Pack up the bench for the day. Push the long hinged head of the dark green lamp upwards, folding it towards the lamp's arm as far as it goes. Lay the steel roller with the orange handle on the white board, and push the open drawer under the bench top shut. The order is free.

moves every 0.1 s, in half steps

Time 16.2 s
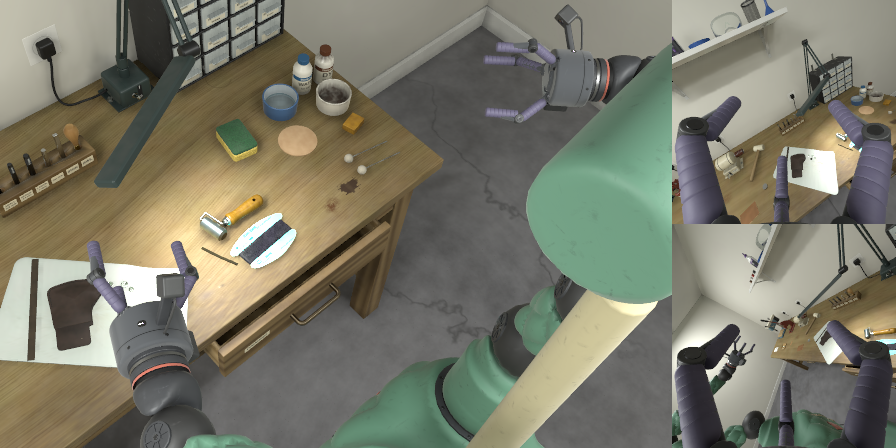C556 R576691450401507508510540591102e614655367 L456696366465507594593488535102e549666268

R500498497 L500498497500500500476
L494510511501504501500
L484530529501512504500
L470554553503520506500
L458570570503524506500
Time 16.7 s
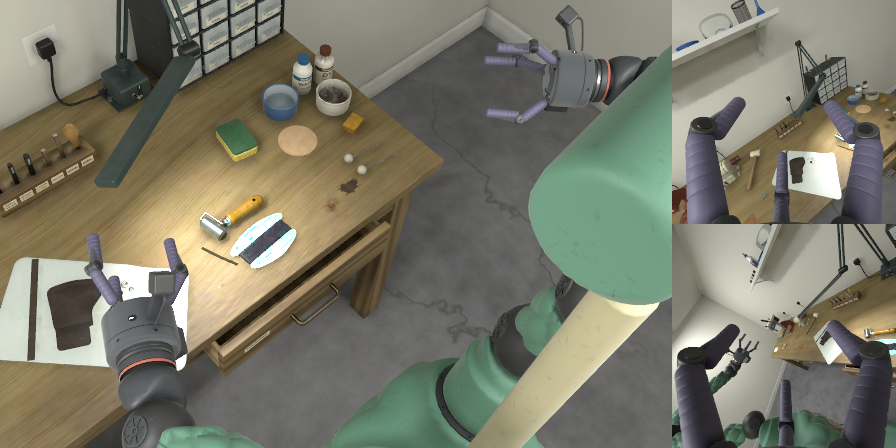C556 R576692450401507508510540591102e614655367 L452702372473506596596491528087e540664272

L452580578504528507500
L454582579504528510500
R501496499 L455582578504530510500
L457582579504528510500
L457582579503530509500
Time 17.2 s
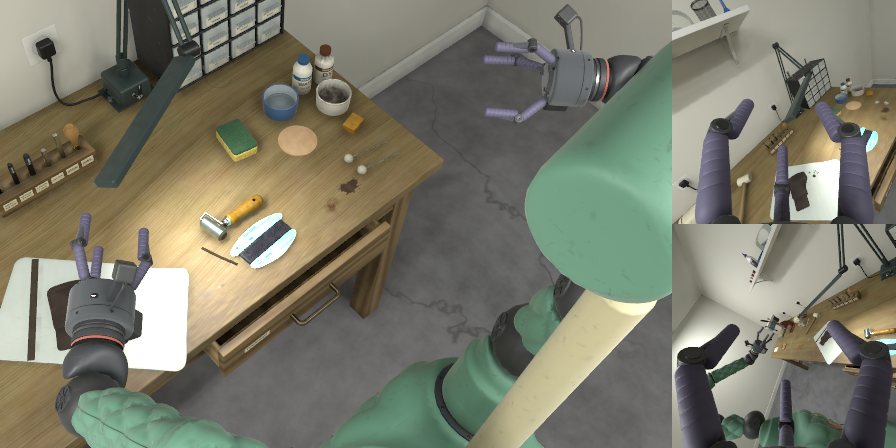C556 R575691450401507508510540591102e614655367 L443719389492503600600496508078e505666287

L457584579503528509500
L457584579503530509500
L455582578505528509500
L454582579505528509500
L455582578503528509500
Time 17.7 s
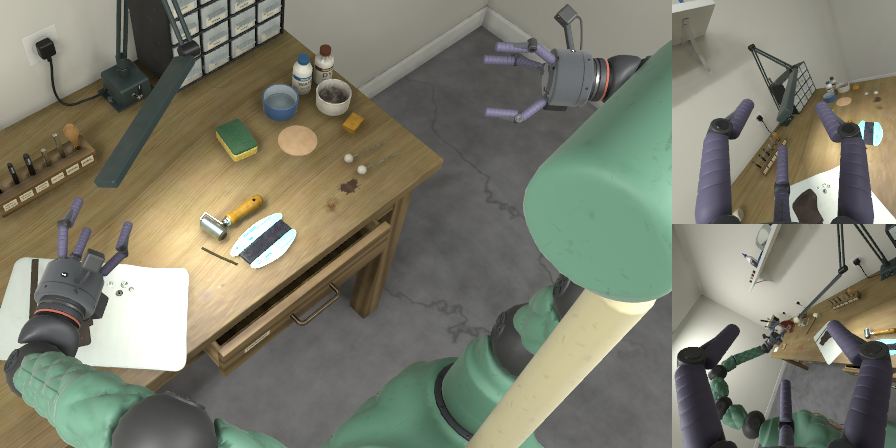C556 R575691450401507508510540591102e613655367 L431740409518500598598504482078e475681305

L460576574503526509500
L464568564501524507500
L475548546503516506500
L487524524
hold
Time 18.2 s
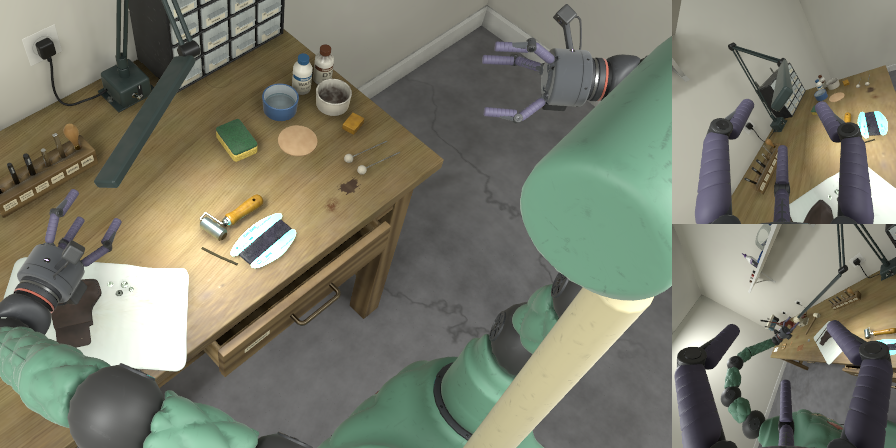C556 R575691450401507508510540591102e613655367 L425752420531500595595508469078e460698319

hold
R503498497
hold
hold
L501496499
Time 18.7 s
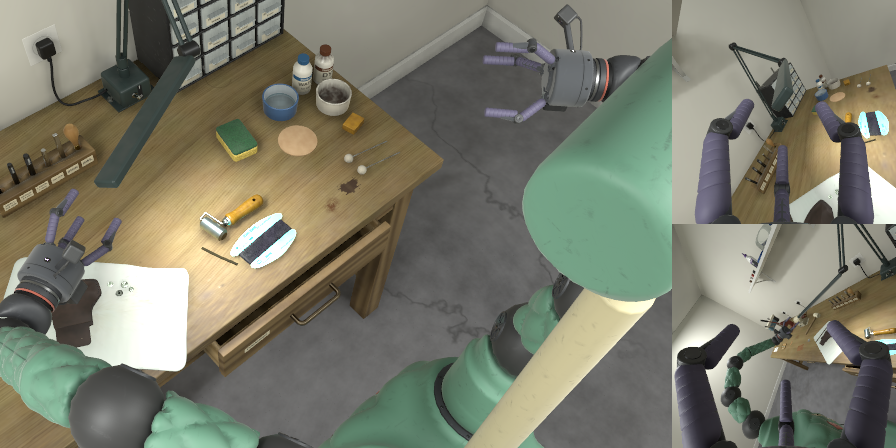C556 R575692450401507508510540591102e613655367 L425752420531500595595508469078e460698319

L503492497
hold
hold
hold
L503496503
L511498526
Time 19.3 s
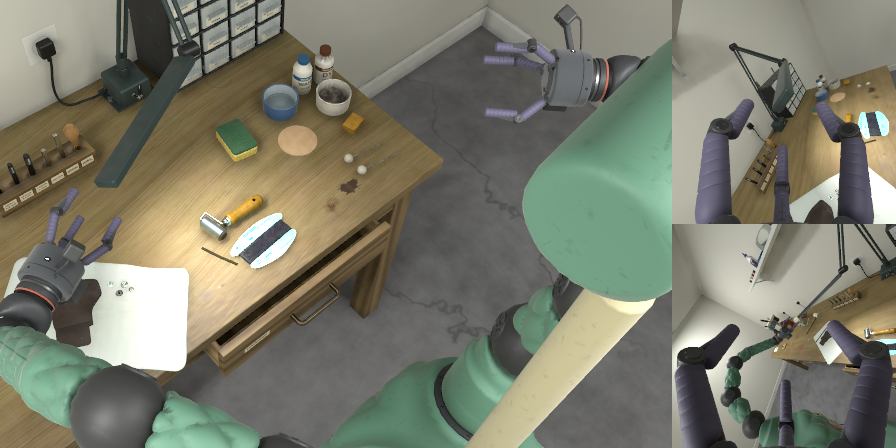C556 R575691450401507508510540591102e613655367 L425751420531500595595508469078e460697319

L520498553500502500500
L529500574
L530498582
L528498576
L524498563
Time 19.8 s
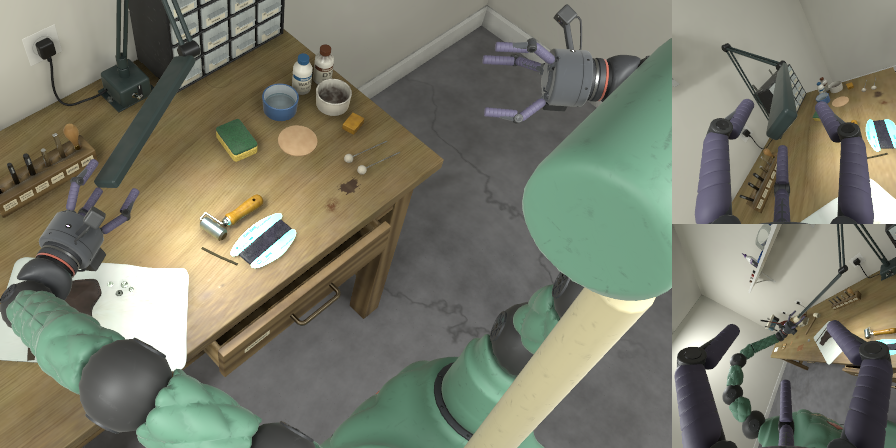C556 R575692450401507508510540591102e613655367 L430752436532500595594508468078e460699327

L516496537
L508496517
hold
L501498499499500501460
L502498496499500501460
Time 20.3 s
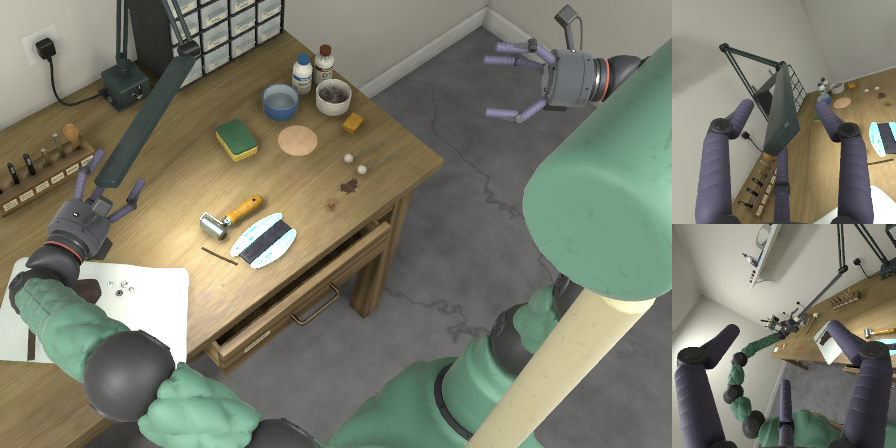C556 R575691450401507508510540591102e613655367 L432752440532500595594508468078e461700330

L503496497500500500460
hold
L501496499500500500460
L500498497500500500460
L500498497500500500460
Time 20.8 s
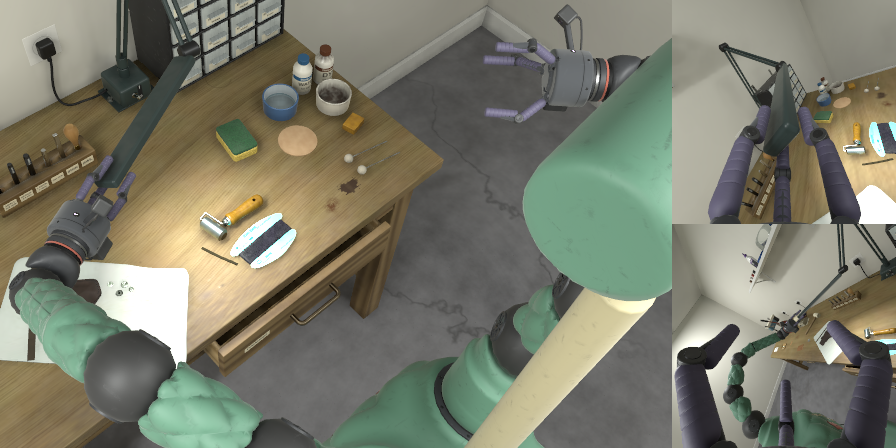C556 R575691450401507508510540591102e613655367 L432751440532500595594508468038e461700330

L501498499500500500462
L501496499
hold
hold
hold
L501496499505500514500
